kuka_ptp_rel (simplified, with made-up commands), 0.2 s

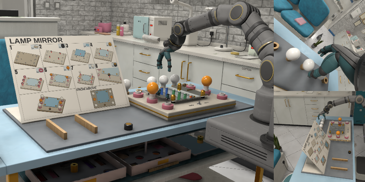R joints 18 47 23 64 -27 37 15, 677 -42 959, -1 -1 -100, 100 -9 -1, 66, tips 13 0 104, 20 78 106, 5 78 105. Torso joints 537. Base. Camera -549 951 1234, 80 -55 -24, -56 -83 4

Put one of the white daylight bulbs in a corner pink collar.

PTP_REL {A1 0.39, A2 0.28, A3 0.37, A4 -0.08, A5 0.43, A6 -0.02, A7 -0.87}
GRIP(65.4)
